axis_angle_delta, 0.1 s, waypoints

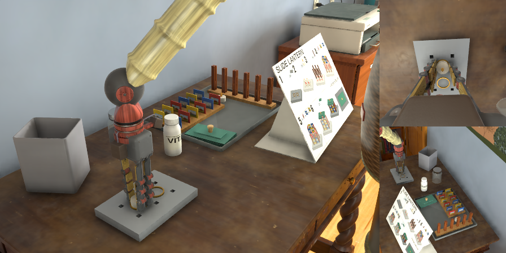R 711 330 49, -1 0 -100, 93 -38 -1, 34. Base. Camera 350 1041 629, 27 -85 -45, -96 -28 -3

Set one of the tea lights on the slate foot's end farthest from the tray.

position: -0.1 0.0 -0.2; rotation: -0.02 0.15 0.99 0.5; gripper: 4.6
base: 0.0 -0.1 0.0
